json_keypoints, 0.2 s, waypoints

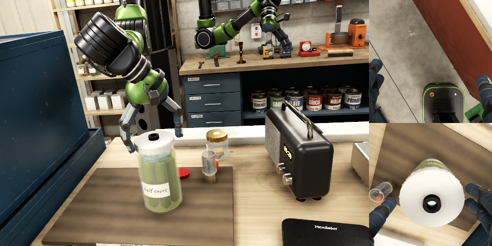R 502 -613 1091, 1 0 -100, -48 -88 0, 97, tips 0 -58 146, 12 56 146, -12 56 146. L 461 180 1132, 39 -3 -92, -9 -100 0, 126, tips 0 75 145, 12 -74 147, -12 -74 147. Base. Camera 948 -1011 1367, -61 69 -39, 77 63 -10
{"right": {"points": [501.6, -613.6, 1210.8, 530.1, -562.1, 1091.0, 474.3, -664.8, 1090.6], "thumb": [0.0, -57.6, 145.5], "index": [11.5, 56.3, 146.5], "middle": [-11.5, 56.5, 146.3]}, "left": {"points": [414.3, 184.0, 1242.9, 454.7, 107.2, 1132.4, 467.4, 252.8, 1132.5], "thumb": [0.0, 75.2, 145.4], "index": [11.5, -74.1, 146.5], "middle": [-11.5, -74.1, 146.5]}, "base": [0.0, 0.0, 0.000]}

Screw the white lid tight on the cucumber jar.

{"right": {"points": [501.1, -614.5, 1210.3, 526.8, -567.1, 1090.6, 476.3, -661.4, 1090.1], "thumb": [0.0, -52.6, 145.5], "index": [11.5, 51.3, 146.5], "middle": [-11.5, 50.5, 146.3]}, "left": {"points": [413.7, 183.7, 1242.3, 454.2, 107.6, 1131.3, 467.0, 253.1, 1132.4]}, "base": [-0.1, 0.0, 0.000]}
